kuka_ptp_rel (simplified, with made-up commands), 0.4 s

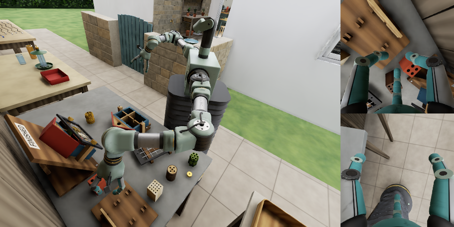R joints 106 63 -100 126 -139 99 -1, 492 -316 198, 46 -10 -88, -73 -60 -31, 142, tips 0 -82 147, 71 41 147, -71 41 147. L joints 85 91 -87 84 -129 92 10, 373 700 116, 16 22 -96, 71 66 26, 45, tips 0 30 146, 26 -15 147, -26 -15 147. Torso joints 354. Base. Camera 179 963 738, -1 -78 -63, -99 -8 11

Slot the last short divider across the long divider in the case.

R: PTP_REL {A1 0.25, A2 0.06, A3 -0.14, A4 0.11, A5 0.10, A6 -0.01, A7 0.04}
L: PTP_REL {A1 7.53, A2 -9.40, A3 -8.05, A4 -29.07, A5 4.78, A6 9.00, A7 -17.69}
L: GRIP(44.6)
